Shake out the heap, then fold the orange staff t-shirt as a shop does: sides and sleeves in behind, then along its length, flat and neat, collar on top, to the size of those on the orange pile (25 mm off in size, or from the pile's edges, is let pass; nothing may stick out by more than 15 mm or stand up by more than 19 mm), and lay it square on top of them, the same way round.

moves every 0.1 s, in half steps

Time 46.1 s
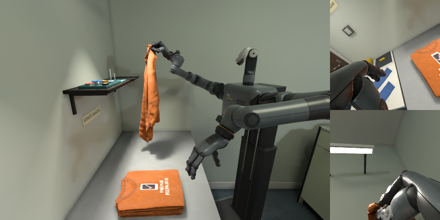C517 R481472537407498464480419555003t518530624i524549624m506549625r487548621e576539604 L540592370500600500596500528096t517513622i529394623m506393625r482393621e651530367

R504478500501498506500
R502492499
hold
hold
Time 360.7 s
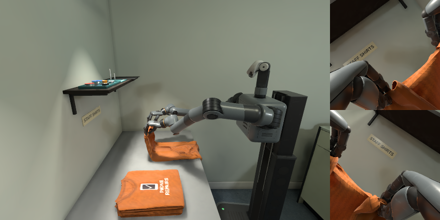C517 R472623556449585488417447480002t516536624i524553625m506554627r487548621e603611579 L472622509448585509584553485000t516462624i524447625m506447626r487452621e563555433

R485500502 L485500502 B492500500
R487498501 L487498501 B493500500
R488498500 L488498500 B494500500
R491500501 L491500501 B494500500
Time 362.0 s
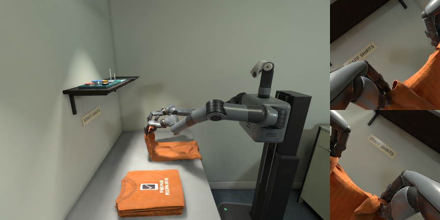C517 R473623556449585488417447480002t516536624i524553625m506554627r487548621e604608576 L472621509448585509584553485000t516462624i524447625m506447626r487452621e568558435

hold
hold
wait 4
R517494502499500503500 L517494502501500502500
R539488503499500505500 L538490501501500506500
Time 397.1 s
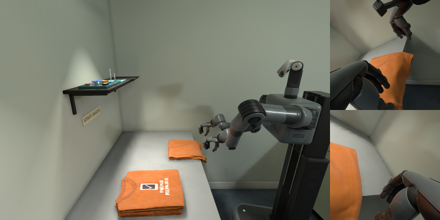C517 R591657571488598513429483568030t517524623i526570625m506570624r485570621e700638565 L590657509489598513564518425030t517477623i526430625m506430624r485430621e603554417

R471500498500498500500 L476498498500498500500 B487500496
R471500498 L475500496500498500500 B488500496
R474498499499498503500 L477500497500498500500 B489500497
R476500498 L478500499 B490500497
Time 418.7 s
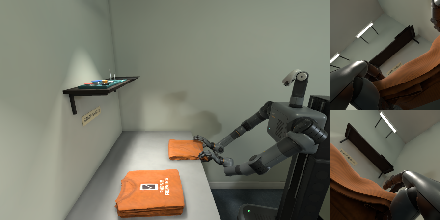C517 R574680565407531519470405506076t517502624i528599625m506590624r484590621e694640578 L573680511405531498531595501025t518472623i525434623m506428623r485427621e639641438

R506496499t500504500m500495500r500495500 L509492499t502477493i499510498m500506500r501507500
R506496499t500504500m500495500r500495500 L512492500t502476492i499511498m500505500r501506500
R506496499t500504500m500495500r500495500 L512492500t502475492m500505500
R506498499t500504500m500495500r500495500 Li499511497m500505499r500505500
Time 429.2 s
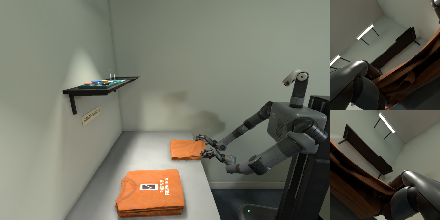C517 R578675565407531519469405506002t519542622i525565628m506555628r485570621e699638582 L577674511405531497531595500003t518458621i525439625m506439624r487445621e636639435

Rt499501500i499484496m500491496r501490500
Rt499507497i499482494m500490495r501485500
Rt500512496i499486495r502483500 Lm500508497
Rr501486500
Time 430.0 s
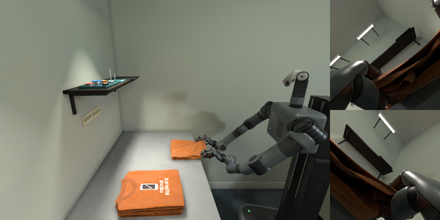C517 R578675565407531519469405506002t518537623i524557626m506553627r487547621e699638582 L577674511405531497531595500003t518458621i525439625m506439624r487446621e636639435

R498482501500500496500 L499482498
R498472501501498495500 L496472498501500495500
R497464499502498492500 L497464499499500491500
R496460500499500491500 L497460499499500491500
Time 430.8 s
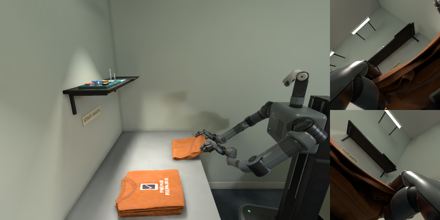C517 R576662565411542519459409506002t518537623i524557626m506553627r487547621e705633587 L576661511409542498542591501003t518459622i525439625m506439624r487446621e631635427

R497480499500500496500 L499480498500500496500e490488494
R500490500 L500490500
hold
L500500500
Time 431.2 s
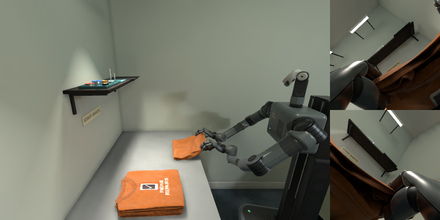C517 R576659565412544519457410506002t518537623i524557626m506553627r487547621e705632588 L575658511410543498543590501003t518459622i525439625m506439624r487446621e629633426

hold
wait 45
R498498501 L500498500499500498500
R493488500501500495500 L496488500500500496500
R486474499501500490500 L488476500501500490500
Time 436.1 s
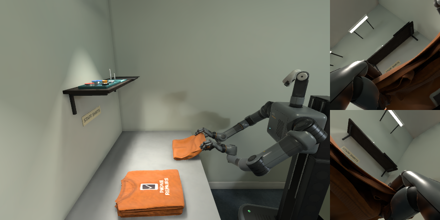C517 R575658565413545519455411506002t518537623i524557626m506553627r487547621e705632588 L575657511411545498545589501003t518459622i525439625m506439624r487446621e629633426

R481462499501500486500 L483464498501500486500
R478452499502500483500 L481454499501500481500
R478448499501500481500 L481450499501500481500
R481446499501500481500 L483448498501500481500e482478489
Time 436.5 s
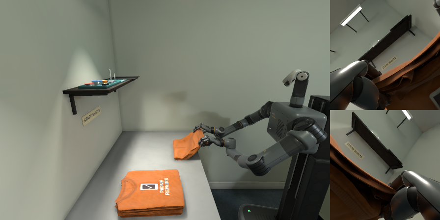C517 R571649565419555519445417506002t518536623i524557626m506553627r487547621e704631589 L571649511417556498556583502003t518459622i525439625m506439624r487446621e626630423

R483448498501500481500t500515495i499486495m500491495 L484450500501500481500
R485450497501500481500t501518494i499485495 L486450499501500481500
R489450497502500480500t501520492i499484493m500490494 L487450498500500479500
R492450498502500480500t502523491i499482493m500489495 L490450499500500479500
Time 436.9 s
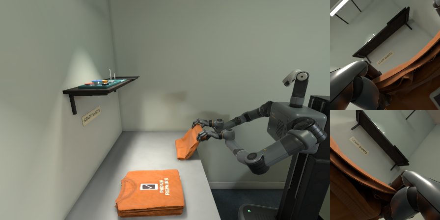C517 R567638565428566519433426505001t518536623i524556626m506552626r487547621e699623594 L568638511427568498568573502003t518459622i525439625m506440624r487446621e623626422

R495452499500500479500t502526489i498481492m500488494 L493450500499500482500
R495448499500500479500t502527489i498480492 L496448500499500482500e487480505
R499448498501502481500t502527488 L497448499501502481500e486478504
R502448496501504481500 L498448497501504481500e488480503
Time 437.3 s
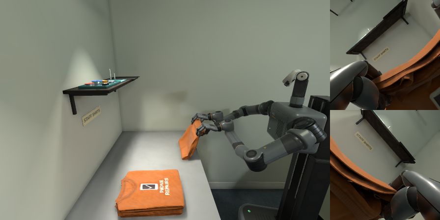C517 R567628565438576520423436505001t518537623i524556626m506552627r487547621e693610599 L567628511438578499578563502003t518459622i525439625m506440624r487446621e621622422

R505444493500506479500i498480491m500487493 L500444496499504482500e489480504
R507442492500506479500 L501442495499504482500e488480507
R510442490501504481500 L503440494499506482500e488480507
R512442489501504481500 L502442492499506482500e490480506
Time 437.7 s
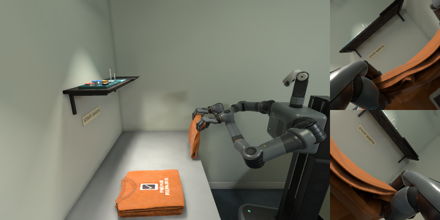C517 R568616563451584522415448508001t518537623i524556626m506551626r487547621e688599600 L568616510449586500586551498003t518459622i525440625m506440624r487446621e618618424

R514442488501506481500t502528488 L501444490501506481500e489476509
R515448487499506482500 L504448491501506481500
R515454487498506480500 L505454488499504482500
R515458487501506481500 L505456488499504482500
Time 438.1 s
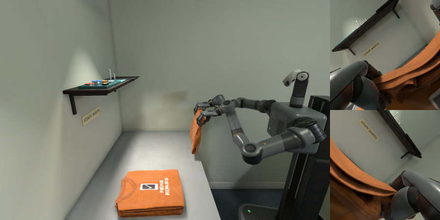C517 R572605561464591523409461513001t518536624i524556626m506551626r487547621e682592600 L569605507462592502592538495003t518460622i525440625m506440624r487446621e616613425

R519464485500506484500 L506464490498508485500
R521468484499510487500t502525490i498482493m500489494 L506468490498510489500
R523472484499512491500t502527489i498481492m500488494 L508472486499512491500
R527474482499514494500t502525490i498482493 L510474485499512494500
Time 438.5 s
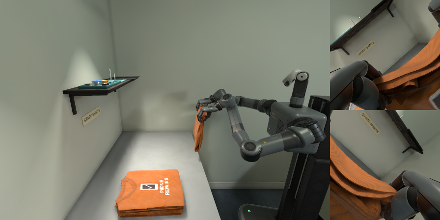C517 R576598558475594525407470519001t518536624i524556626m506551626r487547621e677588598 L570598505471596504595529487003t518460622i525440625m506440624r487446621e615611426

R530476480499514494500t502523491i499483493m500489494 L512476484499514494500
R535476480499514494500t502525490i499482493 L514476485499514494500t502478490
R537478481499514494500t502528489i498480492m500488494e485480495 L515478482497514495500
R541478479500514496500t503529487i498480491 L517478481498514497500
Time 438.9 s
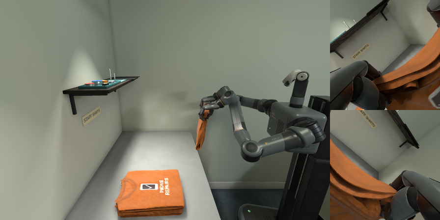C517 R584593553482595526408474529001t518536624i524555626m506551626r487547621e674585597 L573593502476597505594525477003t518460622i525440625m506440624r487446621e615610424

R544480477499514494500 L518480480500514496500
R547482473499514494500i498480491m500488493 L521482481499514494500
R548486472499514494500e490472494 L521486481499514494500e499496487
R549488474499514494500e501452497 L520488479499514494500e498490473
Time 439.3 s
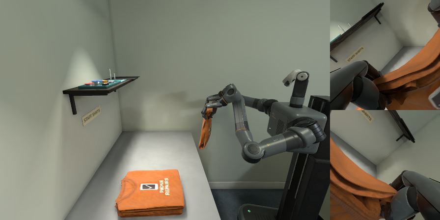C517 R594589548488596527411478539001t518536624i524555626m506551627r487547621e671581595 L578589498480598507592521467003t518460622i525440625m506440624r487446621e615610420

R550490475499514494500e503452498 L520490479499512494500e499488470
R547494477499512494500e502462496 L520492482498510497500e499490475
R536498482500508496500e501472497 L517496486498510497500e499492475
R525498488499506498500e501480497 L510498490e500492479
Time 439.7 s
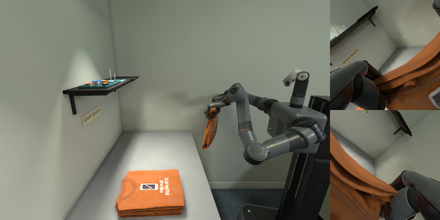C517 R604588543493596527414481547001t517536624i524555626m506551626r487547621e672572595 L582588494483598507589518459003t518460622i525440625m506440624r487446621e615608414

R513498495499504498500t502526489i498481492m500489494e499488498 L504500495501504497500e500494488
Rt502524491i499483494
Rt501516495i499487496m500492496 L500500500500500500500
Rt501515495i499488496
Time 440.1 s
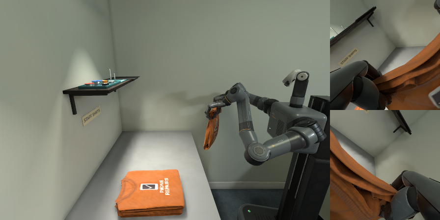C517 R606588542494596527415481548002t517535624i524555626m506551626r487547621e672571594 L582588493484598508589517458003t518460622i525440625m506440624r487446621e615607413

Rt501516495
hold
hold
hold
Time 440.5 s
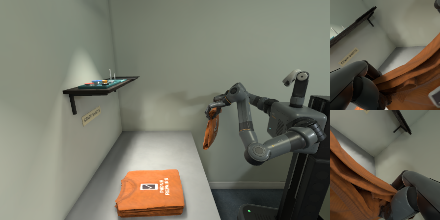C517 R606588542494596527414482548002t517534624i524555626m506551626r487547621e672571594 L582588493484598508589517458003t518460622i525440625m506440624r487446621e615607413

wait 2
R502500499 B500500502
B501500509
B503500519
B505500530
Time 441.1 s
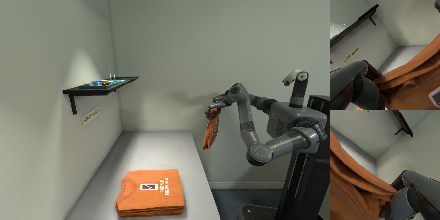C517 R603588539493596526413481545002t517534624i524555626m506551626r487547621e668571593 L581588489484598507590518461003t518460622i525440625m506440624r487446621e616607411

R495500496 L497500495 B507500540
B508500548
L500500496 B509500556
B510501562
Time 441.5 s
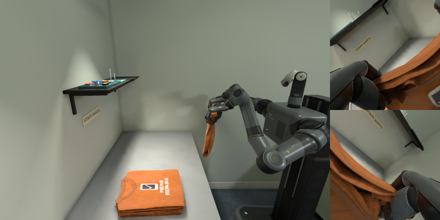C517 R590588521490596525407482532002t517534624i524555626m506551626r487547621e648571586 L577588468483598504595517475003t517460622i525440625m506440624r487446621e622607397

R503498498 B512501568
R501498497 B513501573
B513501577
L501500497i499517493 B513501580
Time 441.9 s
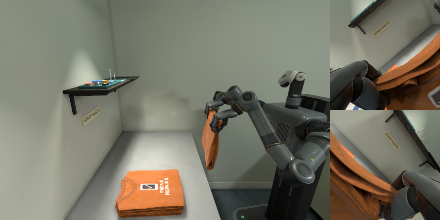C517 R577588492484596522402482510002t518535624i524555626m506551626r487547621e620571569 L576588438483598501598517497003t517460622i525440625m506440624r487446621e636607379

B513501580
R503498498 B514501581
B513501580
B513501577
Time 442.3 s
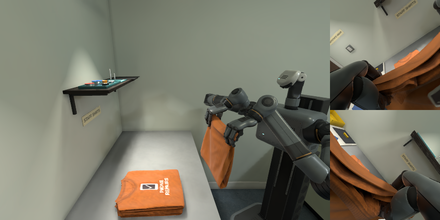C517 R571588458479596518403482486002t518535624i524555626m506550626r487547621e594571544 L583588405483598496596517521003t516460622i525440625m506440624r487446621e655607363

B512501573
B512501567
R502498503 B510501560
B509501553
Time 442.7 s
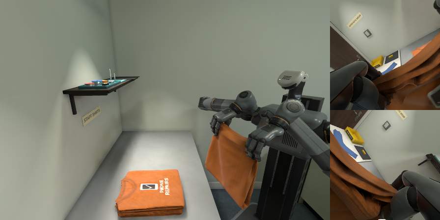C517 R572588431476596514407482467001t518535624i524555626m506550626r487547621e577571517 L594588381484598493590517539003t515460622i525440625m506440624r487446621e674607354

L499498503 B508501545
L499498503 B506501537
B504500527
R500498504 L500498504 B503500518
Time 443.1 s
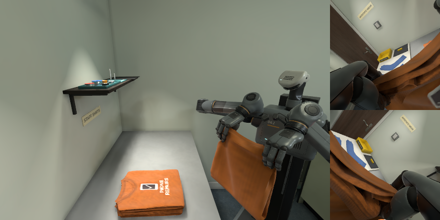C517 R575588416475596511411482458001t518535624i524555626m506550626r487547621e570571501 L602588369485598492586517549003t515460622i525441625m506439624r487446621e685607350

B502500508
R500500504 B504500496
B511500481
B521500464
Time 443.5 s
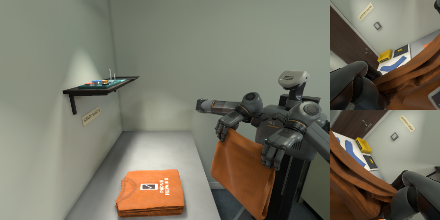C517 R572587418475596511410481460001t518535624i524555626m506550626r487547621e569571501 L598587370484598492587518546003t515460622i525441625m506439624r487446621e683607349

R491502501 L490504499 B529499450
L488504500 B536498438
B541498431
B544497428
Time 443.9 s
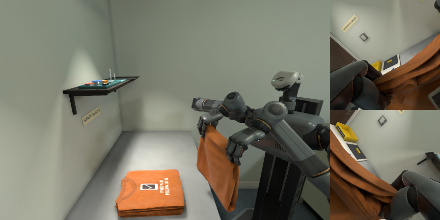C517 R551588431478596516404482477001t518535624i524555626m506550626r487547621e564571513 L567588379483598495594517530003t515460622i525441625m506439624r487446621e651607343

B543497428
B542497430
B537498439
B532498448
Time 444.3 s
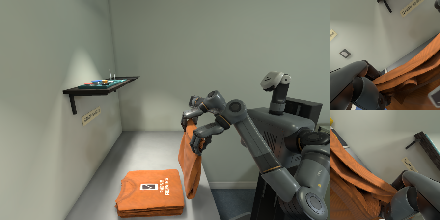C517 R532588450482596520402482496001t518535624i524555626m506550626r487547621e562571528 L538588396483599498598517511003t516460622i525441625m506439624r487446621e612607344

B524499461
B515499476
L508496498
R507496496 L509496495
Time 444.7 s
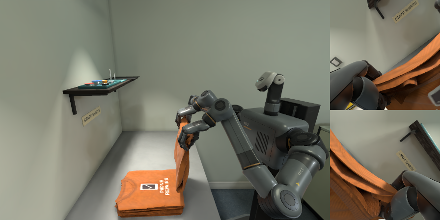C517 R528588457483596521402482503001t518535624i524555626m506550626r487547621e562571534 L530588402483599499598517504003t516460622i525441625m506439624r487446621e596607346

hold
hold
hold
hold
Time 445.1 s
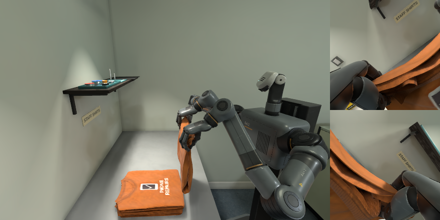C517 R528588456483596521402482502001t518535624i524555626m506550626r487547621e562571533 L531588401483598499598517505003t516460622i525441625m506439624r487446621e597607346

hold
hold
hold
R500500500
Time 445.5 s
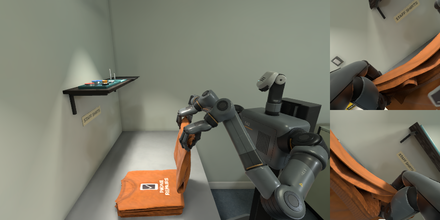C517 R528588455482596521402482502001t518535624i524555626m506550626r487547621e562571533 L531588401483598499598517505003t516460622i525441625m506439624r487446621e597607346

hold
hold
hold
hold
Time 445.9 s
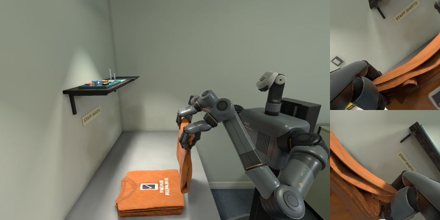C517 R528588456482596521402482502001t518535624i524555626m506550626r487547621e562571533 L531588401483598499598517505003t516460622i525441625m506439624r487446621e597607346

hold
hold
hold
hold
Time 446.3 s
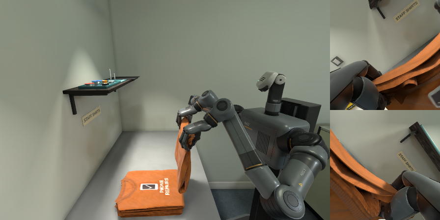C517 R528588456483596521402482502001t518535624i524555626m506550626r487547621e562571533 L531588401483598499598517505003t516460622i525441625m506439624r487446621e597607346

hold
hold
hold
hold
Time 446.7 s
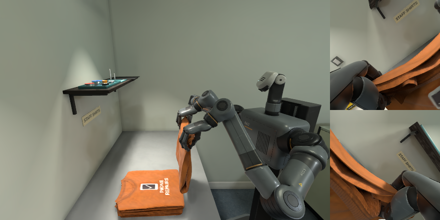C517 R528588456482596521402482502001t518535624i524555626m506550626r487547621e562571533 L531588401483598499598517505003t516460622i525441625m506439624r487446621e597607346

hold
hold
hold
hold
hold
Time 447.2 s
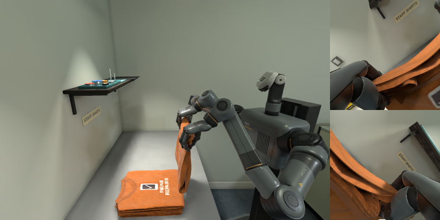C517 R528588456482596521402482502001t518535624i524555626m506550626r487547621e562571533 L531588401483598499598517505003t516460622i525441625m506439624r487446621e597607346

R501508497 L501508497e507500492
R500518496499500498500e504494502 L500518496e513498483
R499526494e506486506 L499526494501500497500e516498479
R499530494501500497500t501518494i499487495e506484503 L499532494e518502483
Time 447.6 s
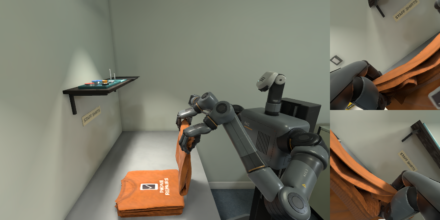C517 R528592455483596521402482503001t518535624i524555626m506550626r487547621e562570533 L531591401483599499598517505003t516460622i525441625m506439624r487446621e599607343

R499532494t501516495i499488496e505486504 L499532494501500497500
R497530495498500497500e503496501 L497530495
R495528496498500497500t501519494i499486495m500492496e499506498 L495528496501502497500
R494526497500500496500t501518494i499487495m500493496 L494526497500502496500
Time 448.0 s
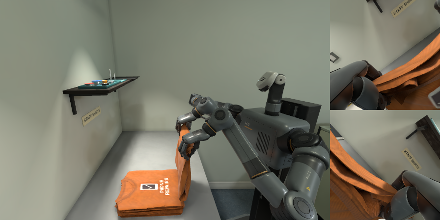C517 R527598454485597521401485503001t517535624i524554626m506550626r487547621e563569534 L530598399485599500599515505003t516460622i525441625m506439624r487446621e603610341

R487524498500500493500t501517495i499488496 L487524498500500493500
R481524499499500491500 L481524499499500491500
R474522499501500490500 L474522499498500489500
R469520499501500490500 L472518500501500490500
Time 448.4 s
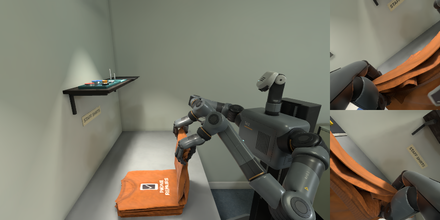C517 R524604453492597521400491503002t517534625i524554626m506550626r487547621e562571533 L526604399492600499600508505003t516460622i525441625m506440624r487446621e602610342

R471518498500500488500 L469518499501500490500
R474516499498500489500 L471518498501500490500
R471514498499498491500 L471514498501500490500
R471514498499498491500 L472514500499500491500
